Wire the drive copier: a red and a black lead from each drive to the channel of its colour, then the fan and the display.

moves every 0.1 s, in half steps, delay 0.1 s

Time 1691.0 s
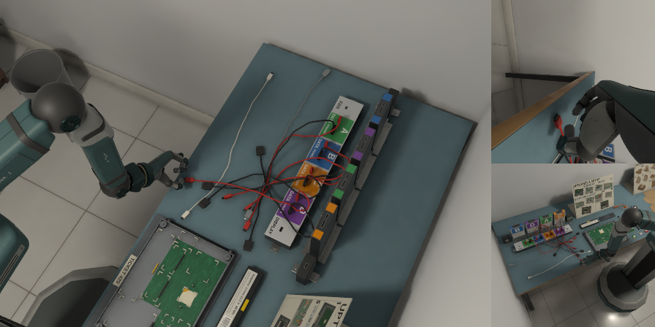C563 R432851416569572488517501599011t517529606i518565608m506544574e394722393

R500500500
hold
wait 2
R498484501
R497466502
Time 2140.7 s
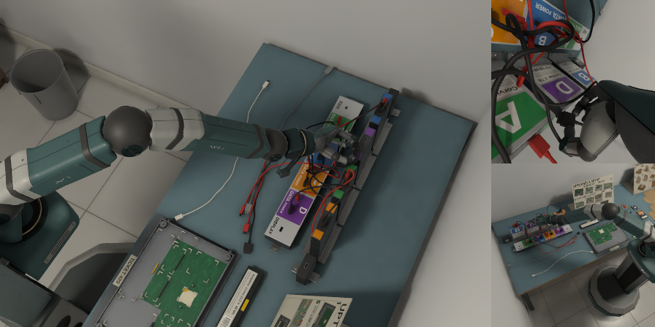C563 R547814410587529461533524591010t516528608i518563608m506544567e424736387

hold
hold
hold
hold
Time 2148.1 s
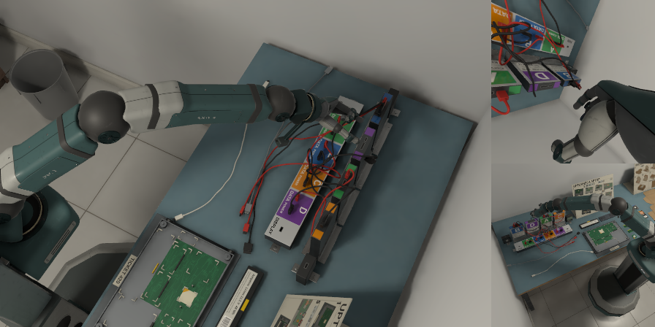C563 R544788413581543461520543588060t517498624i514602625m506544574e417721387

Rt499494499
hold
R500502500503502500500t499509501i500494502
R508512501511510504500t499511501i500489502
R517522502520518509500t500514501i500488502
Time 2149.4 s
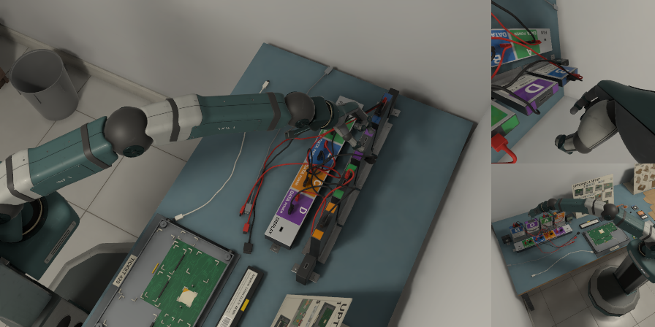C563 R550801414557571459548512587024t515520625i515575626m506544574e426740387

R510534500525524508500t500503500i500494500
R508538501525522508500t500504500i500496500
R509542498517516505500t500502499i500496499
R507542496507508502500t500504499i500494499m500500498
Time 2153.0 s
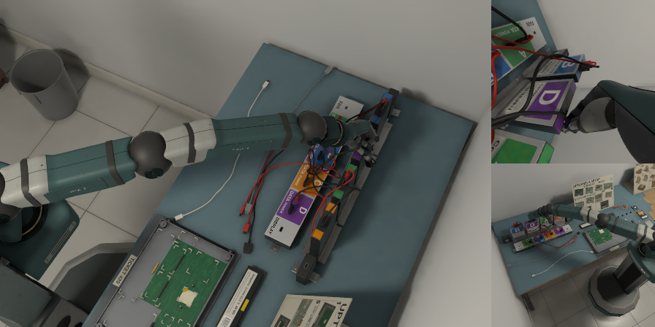C563 R554819412544582464563500577000t516542626i516556627m507544572e430761387

Rm500500497
Rt502526490m500500497
Rm500500497
Rm500500497
Rm500500497
Rm500500497
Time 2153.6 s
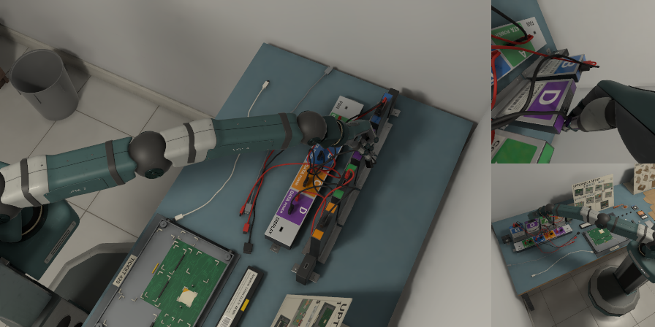C563 R554819412544582464563500577000t516542626i516557627m507544566e430761387

Rm500500497
Rm500501498
Rm500501498
R500494500
R500486500
R500482500
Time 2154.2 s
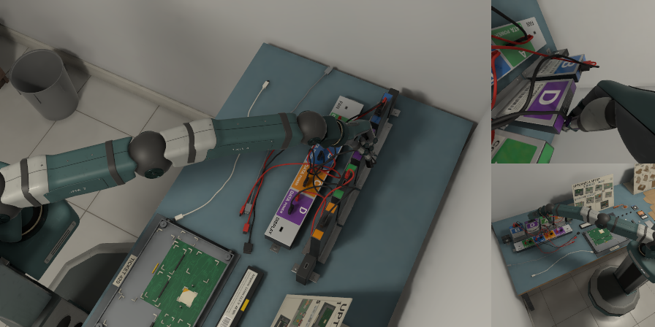C563 R554818412544582464563500577000t516542626i516557627m507545563e430760387

R500482500
hold
hold
hold
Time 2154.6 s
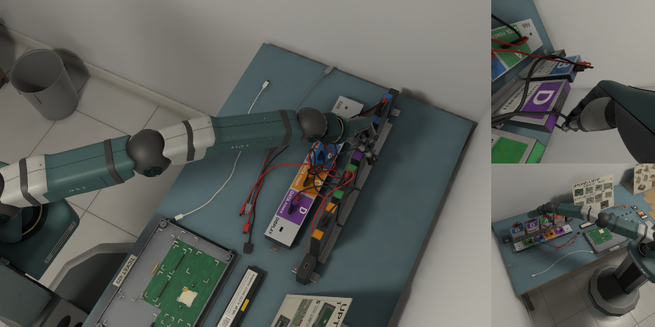C563 R554815412544582464563500577000t516542626i516557627m507545563e430759387

hold
R500484500499498498500
R497466500497496497500
R494448499495494494500
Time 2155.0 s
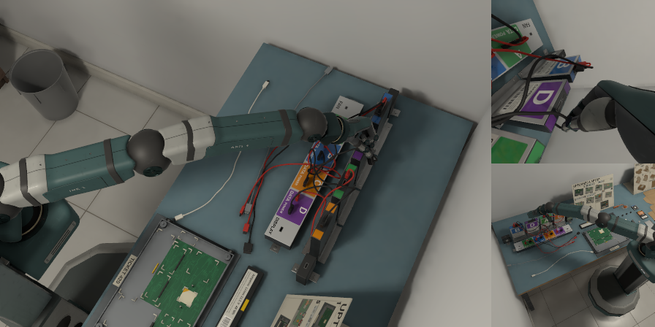C563 R554813412546581463563500578000t516542626i516557627m507545563e429755387

R493438501494494492500
R493432501494494492500
R492434499494494492500
R493444498495494494500
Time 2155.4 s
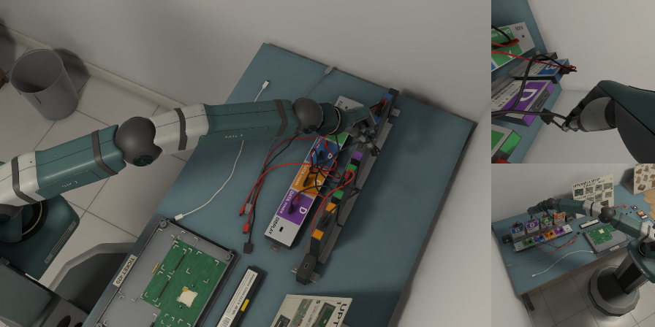C563 R553800412552577462559500581000t516542626i516557627m507545563e426741386

R494458499496496495500
R498478501497498497500
R500492500
hold
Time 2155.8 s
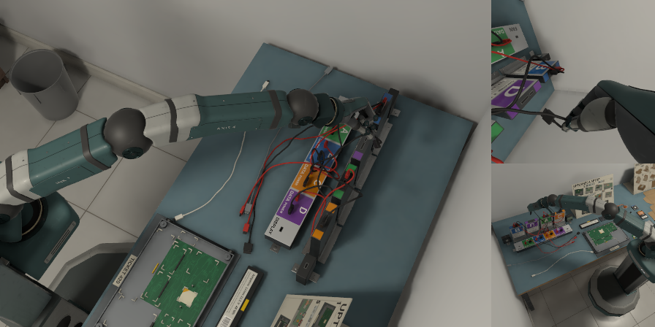C563 R552792412555574462557500582000t516542626i516557627m507545563e425736386

hold
hold
R502512499
R503524495
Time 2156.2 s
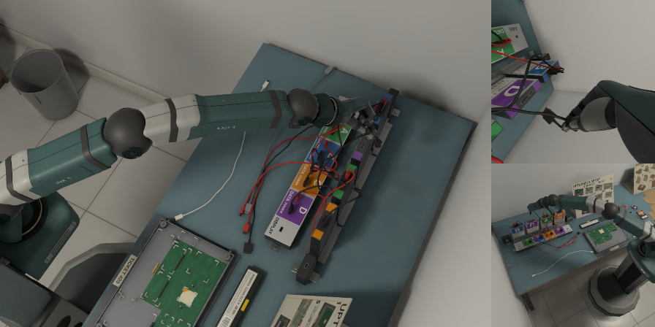C563 R552792412555574462557500582000t516542626i516557627m507545563e425736386

R504536492
R502544493500502500500
R501556494500502503500
R493562498499500506500
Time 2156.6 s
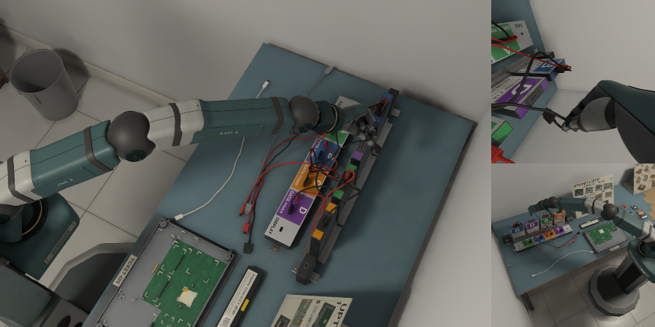C563 R553801411555574462557500582000t516543626i516557627m507545563e426741386

R475552510499500514500
R455536524499498524500
R453524528498502530500
R461522524501506533500
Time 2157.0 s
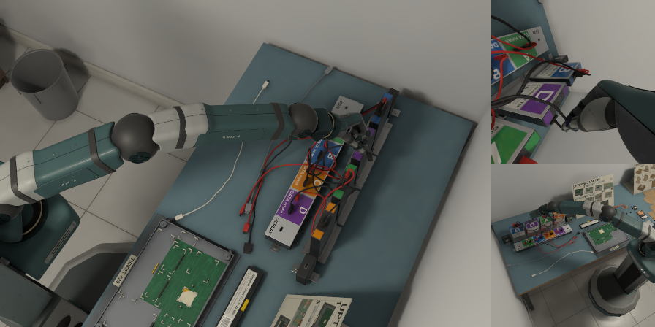C563 R546811414545580461557508582000t516543626i516557627m507545563e426742388

R468520518503508529500
R470518517503510523500
R473518514505510519500
R476522512505510516500
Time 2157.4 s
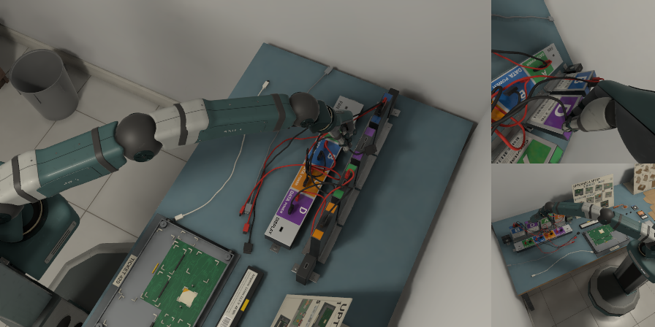C563 R539815418526588461559518579000t516542626i516557627m507545563e427748390

R481520508504510512500
R482516507503510510500
R488508504
hold
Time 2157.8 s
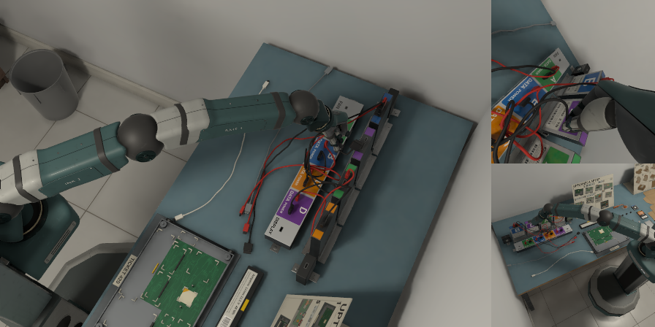C563 R534820419515591462563521575000t516542626i516557627m507545563e427749391

R498500501500500500500
hold
R500500500
hold
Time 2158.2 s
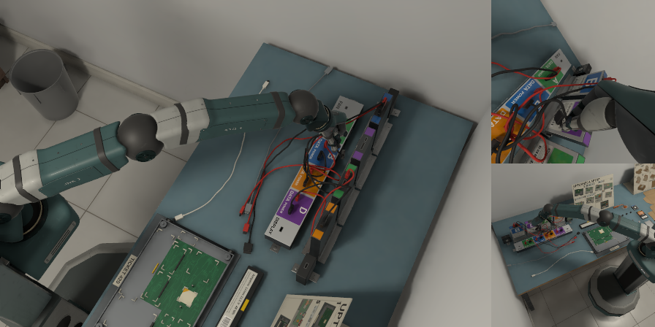C563 R534820419515591462563521575000t516542626i516557627m507545563e427749391

hold
hold
hold
hold
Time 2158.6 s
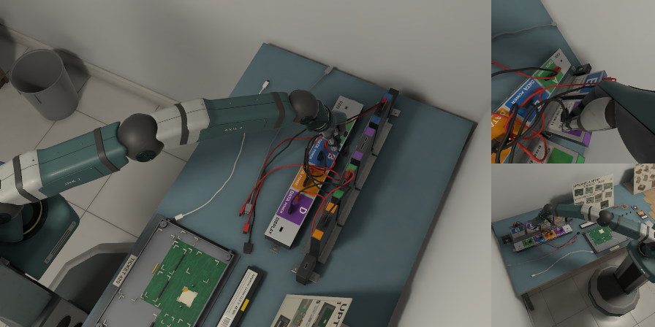C563 R534820419515591462563521575000t516542626i516557627m507545563e427749391

hold
hold
hold
R498486501499496498500
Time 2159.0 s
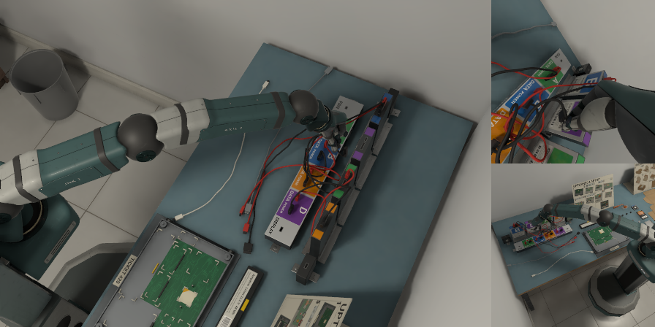C563 R534820419515591462563521575000t516542626i516557627m507545563e427749391

R497470503496492495500
R495456504495488491500
R494448505492484491500
R492434506490478488500
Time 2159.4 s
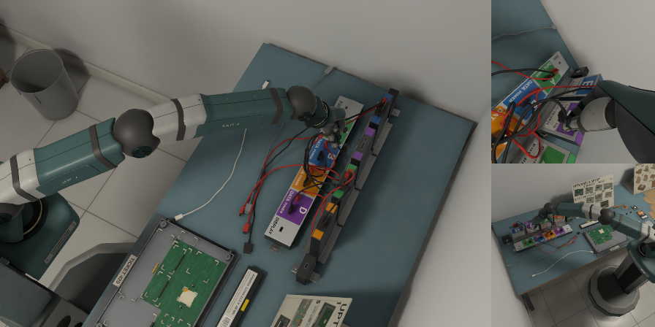C563 R534813420522589461558520579000t516542626i516557627m507545563e425740391

R491428508487474487500
R483452511483472495500
R480486516481470502500
R480504519479470506500
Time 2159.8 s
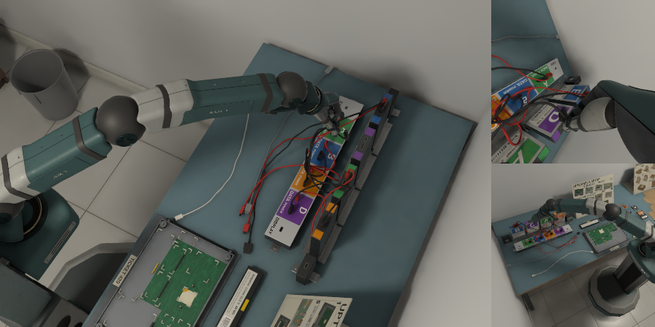C563 R531801422535583457543526586000t516543626i516557627m507545563e421731392

R480506519479468509500
R477506519479468509500
R478506518481468508500
R478506518482468507500
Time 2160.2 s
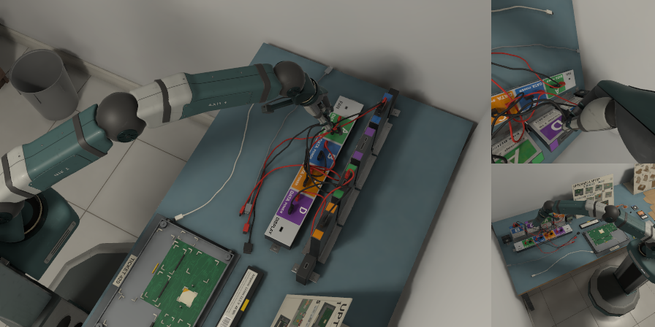C563 R527802426541579454521541589000t516543626i516557627m507545563e421733395

R478504518482468507500
R477504516482466510500
R477506516482466510500
R478506518484466508500
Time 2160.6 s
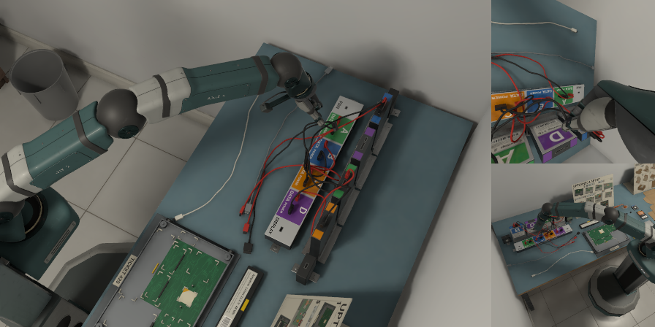C563 R523803429548575455496553584000t516543626i516557627m507545563e420735397

R478504518485466507500
R477504516486466509500
R477504516485466510500
R478504518486466509500
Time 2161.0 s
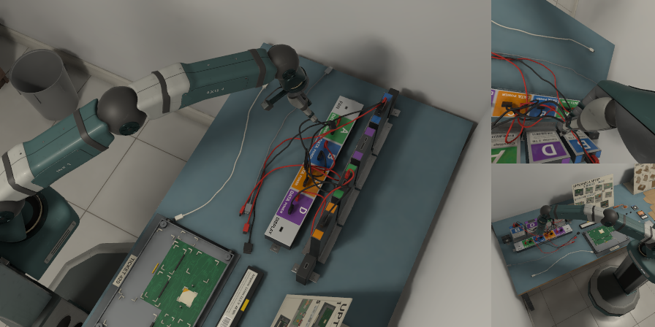C563 R518804433555573460472562574000t516543626i516557627m507545563e420736400

R477506516488466510500
R479504515488466510500
R479504515488466510500
R479504515488464510500
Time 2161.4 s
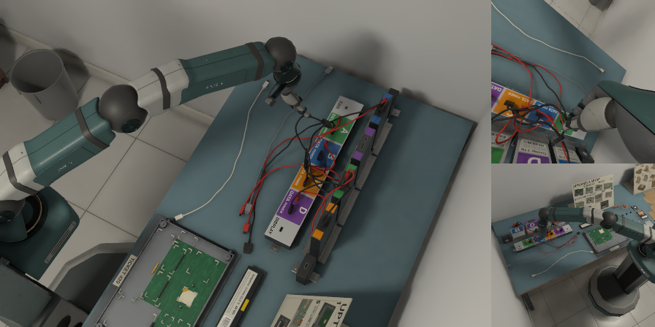C563 R514805437559573467451565558000t516543626i516557627m507545563e420739402

R479504515490464510500
R480504514490466510500
R480504514490466510500
R480504514492464512500
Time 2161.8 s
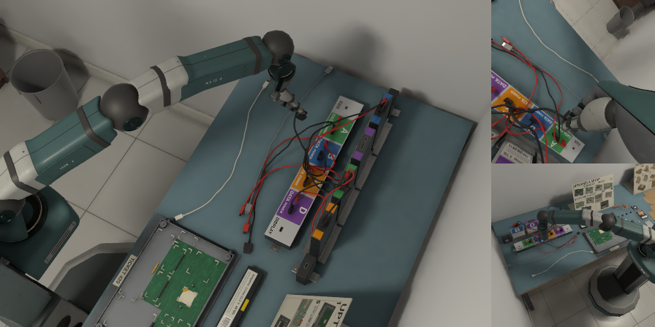C563 R510806441561576478433565537000t516543626i516557627m507545563e419741405

R480504516492464512500
R480510516493466511500
R480524514495470509500
R482558510497480505500
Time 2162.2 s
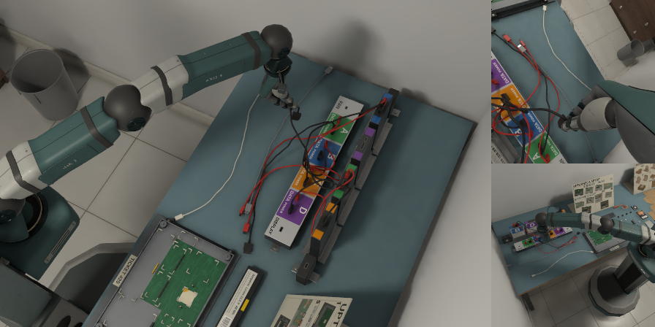C563 R505808444559580489422560515000t516543626i516557627m507545563e419746407

R484590508
R486598509
R488590507
R489572506500500500500
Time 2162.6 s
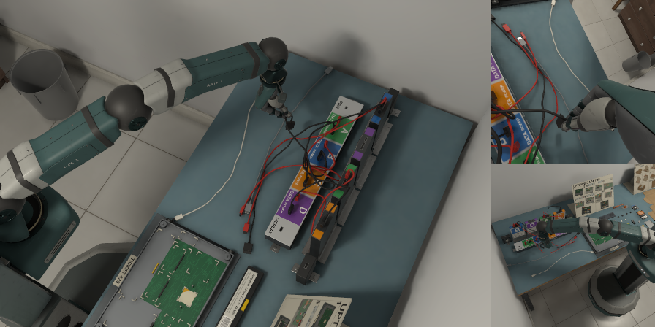C563 R502826446558581492420559509000t516543626i516557627m507545563e420750409

R491558505
R494544502
R496536501
R498520501
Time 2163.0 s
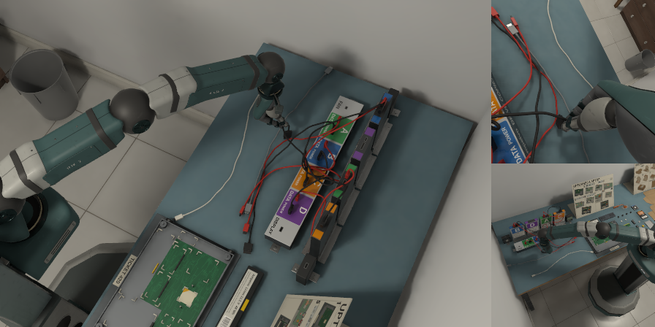C563 R500838447558581492420559509000t516543626i516557627m507545563e420754410

hold
hold
R499500498
hold
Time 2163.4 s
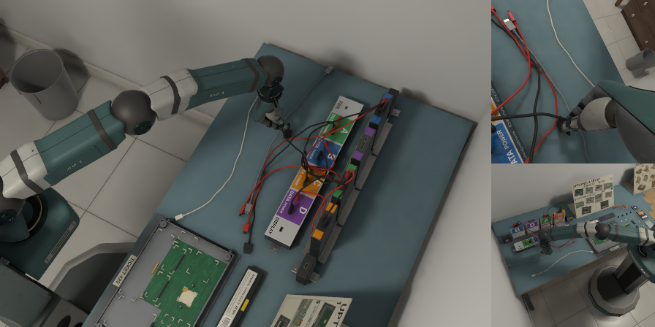C563 R500840447558581492420559509000t516543626i516557627m507545563e420755410

R500500500
R498498501
R494492505
R488486507
